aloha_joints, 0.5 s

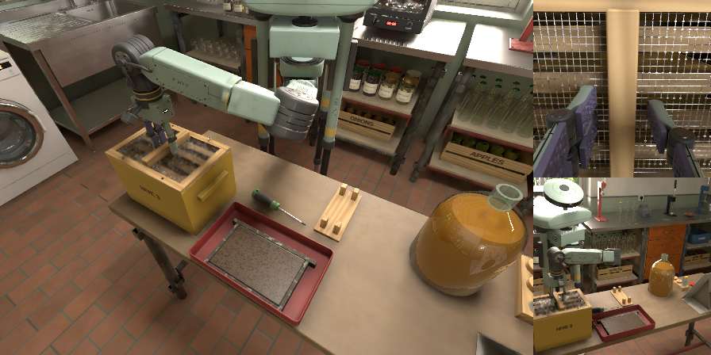R joints -3 107 73 104 69 102 -81, 506 -361 214, -1 0 -100, 42 91 0, 44. Torso joints 600. Base. Camera 1078 -5 686, -70 -9 -71, -12 99 -1
[-0.052, 1.861, 1.269, 1.810, 1.203, 1.783, -1.406, 0.37, 0.600, 0.000, 0.000, 0.000]

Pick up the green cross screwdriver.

[-0.071, 1.913, 1.221, 1.774, 1.145, 1.821, -1.440, 0.37, 0.600, 0.000, 0.000, 0.000]
